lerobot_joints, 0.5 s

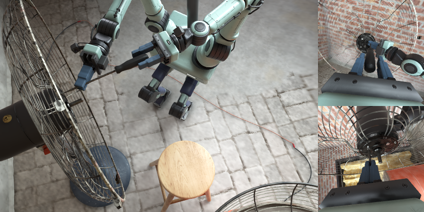R joints 79 -14 93 82 -18 -1 -80, 544 -86 1065, 97 23 -1, -2 1 -100, 5. L joints 17 -28 39 108 88 15 89, 375 20 1071, 85 -53 -2, -53 -85 6, 38. Torso joints 19. Camera 762 321 1775, -36 -21 -91, -51 86 1
{"right_j1.pos": 78.8, "right_j2.pos": -14.4, "right_j3.pos": 93.4, "right_j4.pos": 82.2, "right_j5.pos": -17.5, "right_j6.pos": -1.1, "right_j7.pos": -80.2, "right_grip.pos": 5, "left_j1.pos": 17.3, "left_j2.pos": -28.2, "left_j3.pos": 38.9, "left_j4.pos": 107.7, "left_j5.pos": 88.0, "left_j6.pos": 15.3, "left_j7.pos": 89.0, "left_grip.pos": 41, "t1.pos": 18.5}

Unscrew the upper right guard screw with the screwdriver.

{"right_j1.pos": 79.6, "right_j2.pos": -14.1, "right_j3.pos": 94.3, "right_j4.pos": 81.7, "right_j5.pos": -17.5, "right_j6.pos": -0.4, "right_j7.pos": -80.1, "right_grip.pos": 0, "left_j1.pos": 8.6, "left_j2.pos": -25.1, "left_j3.pos": 34.8, "left_j4.pos": 107.7, "left_j5.pos": 84.9, "left_j6.pos": 10.6, "left_j7.pos": 13.4, "left_grip.pos": 41, "t1.pos": 17.7}
